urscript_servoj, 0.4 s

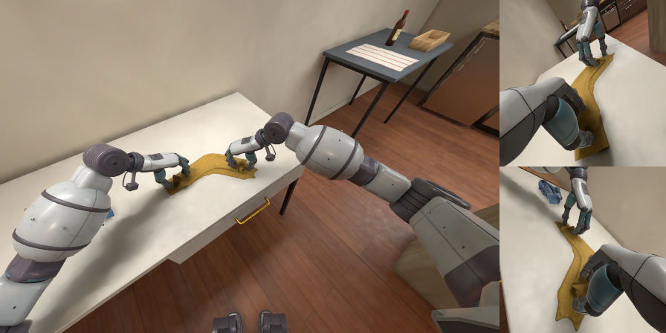R joints 69 37 -59 107 67 -61 -15, 637 11 170, 1 6 -100, 32 95 6, 50, tips 21 23 153, 29 93 155, 6 93 155. L joints 27 44 -7 120 61 -72 -18, 587 269 168, 4 -4 -100, -70 71 -6, 51, tips 21 -22 153, 30 -93 154, 6 -93 155. Torso joints 478. Base. Camera 192 -4 748, 60 -3 -80, -5 -100 0
servoj([1.1971, 0.6424, -1.0343, 1.8716, 1.1775, -1.0565, -0.2651]) # right
rq_move(148) # right
set_thumb([0.021, 0.023, 0.153]) # right
set_index([0.029, 0.093, 0.155]) # right
set_middle([0.006, 0.093, 0.155]) # right
servoj([0.4762, 0.7683, -0.1230, 2.0876, 1.0559, -1.2479, -0.3199]) # left
rq_move(146) # left
set_thumb([0.021, -0.022, 0.153]) # left
set_index([0.030, -0.093, 0.154]) # left
set_middle([0.006, -0.093, 0.155]) # left
set_torso([0.478])
set_base([0.000, 0.000, 0.0000])

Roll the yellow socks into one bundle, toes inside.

servoj([1.1907, 0.6543, -1.0313, 1.8821, 1.1766, -1.0544, -0.2615]) # right
rq_move(147) # right
set_thumb([0.021, 0.022, 0.154]) # right
set_index([0.029, 0.094, 0.155]) # right
servoj([0.4637, 0.7794, -0.1116, 2.0881, 1.0742, -1.2429, -0.3357]) # left
rq_move(148) # left
set_thumb([0.021, -0.023, 0.153]) # left
set_index([0.030, -0.094, 0.154]) # left
set_middle([0.006, -0.094, 0.155]) # left
set_base([0.000, 0.000, 0.0001])
